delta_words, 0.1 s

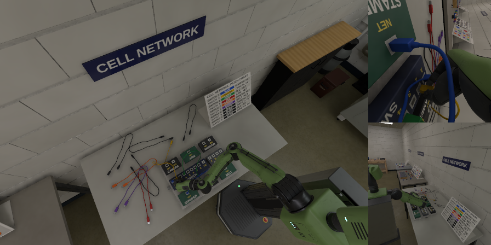R -19 1199 142, -39 69 61, -84 1 -55, 1, tips 13 37 124, 16 60 126, 7 45 62, -10 43 56. Base. Camera 2116, 2 91 42, 100 -2 0

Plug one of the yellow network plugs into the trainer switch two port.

R right 1 down 2 away 1 tipaway 0 close 1t506531486i507466483m500500500r500500500 B500500500
